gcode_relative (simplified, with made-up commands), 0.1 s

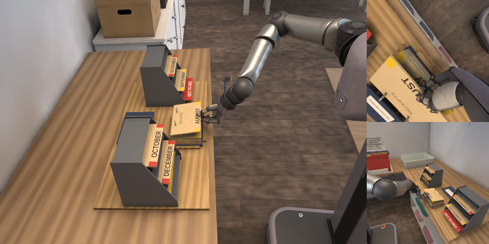R 540 -136 842, 97 8 -22, -22 -4 -98, 0, tips 14 33 104, 21 45 105, 7 44 104, -9 32 49. Base. Camera 433 758 1561, 15 -76 -64, -99 -14 -6

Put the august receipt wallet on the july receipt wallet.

G4 P0
